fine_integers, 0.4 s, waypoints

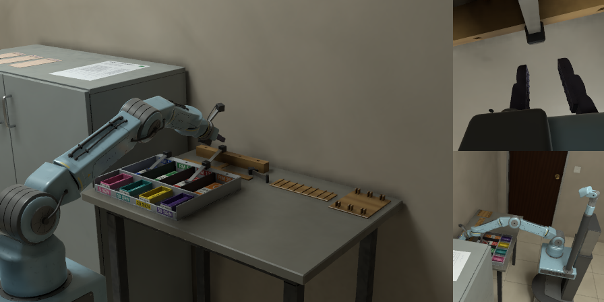R 908 141 91, 85 0 -53, 0 100 0, 34. Base. Camera -616 -1133 724, 73 60 -32, 63 -78 -1
90799,14057,9079,-7,21309,-18,3369,0,0,0

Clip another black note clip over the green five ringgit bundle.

92927,14289,5036,-106,21298,34,3369,0,-11,0
